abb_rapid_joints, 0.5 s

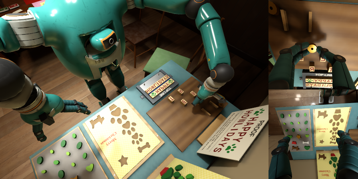R joints 114 90 -91 121 111 -86 -38, 372 -289 265, 0 0 -100, 0 100 0, 126, tips 0 -75 146, 12 74 147, -12 74 147. L joints 93 48 -97 65 -76 69 -58, 580 244 54, 0 0 -100, 0 -100 0, 17, tips 0 16 145, 12 -19 146, -12 -17 146. Torso joints 477. Base. Camera 617 -188 664, -43 32 -85, 63 78 -3
T_ROB_R: MoveAbsJ [113.8,90.5,-90.5,121.1,111.0,-85.8,-37.9], vmax, fine, tool0;
T_ROB_R: g_MoveTo 126.1;
T_ROB_R: Set_thumb [0.0,-74.9,145.6];
T_ROB_R: Set_index [11.5,73.6,146.7];
T_ROB_R: Set_middle [-11.5,73.6,146.7];
T_ROB_L: MoveAbsJ [92.8,48.4,-97.2,64.6,-75.9,68.6,-57.6], vmax, fine, tool0;
T_ROB_L: g_MoveTo 17.1;
T_ROB_L: Set_thumb [0.0,16.3,145.2];
T_ROB_L: Set_index [11.5,-18.5,146.2];
T_ROB_L: Set_middle [-11.5,-17.1,146.3];
Set_torso [476.8];
Set_base [0.0,0.0,0.0];

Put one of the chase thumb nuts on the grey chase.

T_ROB_L: MoveAbsJ [97.3,55.3,-100.2,84.2,-78.3,66.1,-13.4], vmax, fine, tool0;
T_ROB_L: g_MoveTo 2.4;
T_ROB_L: Set_thumb [0.0,8.0,142.1];
T_ROB_L: Set_index [11.5,-12.9,144.5];
T_ROB_L: Set_middle [-11.5,-11.0,144.1];
